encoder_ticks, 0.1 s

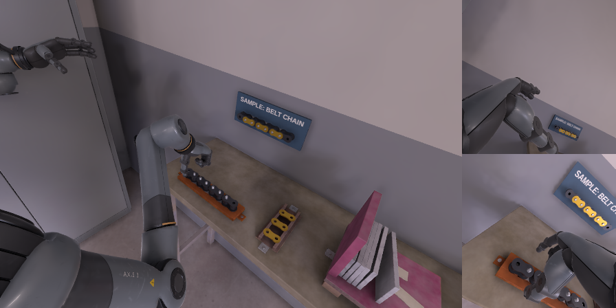R joints 17 25 -14 113 2 -98 52, 571 -278 76, -1 2 -100, 86 -52 -2, 49, tips 17 3 123, 28 93 126, 6 44 75, -13 40 66. L joints 46 73 -47 97 8 27 139, 629 126 364, -3 -98 -19, -92 10 -39, 96, tips 17 13 122, 29 -106 123, 6 -107 125, -18 -107 121. Torso joints 647. Base. Camera 33 -461 568, 80 10 -60, 20 -97 10
2238,2338,1886,3337,2074,929,2636,49,17,3,123,28,93,126,6,44,75,-13,40,66,2568,2876,1508,3156,2142,2357,3628,96,17,13,122,29,-106,123,6,-107,125,-18,-107,121,647,0,0,2048

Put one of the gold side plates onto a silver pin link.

2140,2384,1910,3418,2029,1005,2647,36,17,15,108,27,85,119,6,44,75,-13,40,65,2567,2876,1508,3157,2142,2357,3627,96,17,13,122,29,-106,124,6,-107,125,-18,-107,121,648,0,0,2048
